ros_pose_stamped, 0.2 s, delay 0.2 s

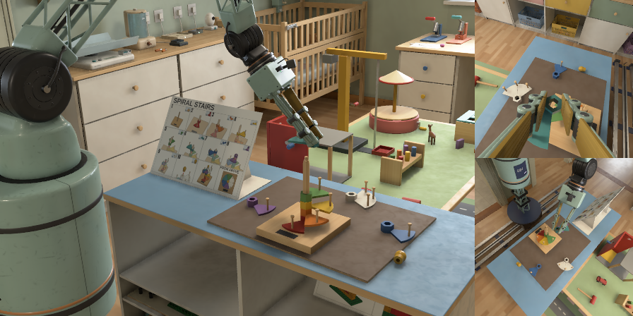R 762 -223 274, 15 -58 -80, -97 -22 -2, 31. Camera -590 -1068 839, 71 60 -37, 63 -78 -4
pose: {position: {x: 0.7616, y: -0.2231, z: 0.2739}, orientation: {x: 0.739, y: -0.594, z: 0.255, w: 0.190}}
gripper: {position: 0.0308}

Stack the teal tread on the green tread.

pose: {position: {x: 0.6929, y: -0.2452, z: 0.2805}, orientation: {x: 0.665, y: -0.676, z: 0.222, w: 0.227}}
gripper: {position: 0.0000}
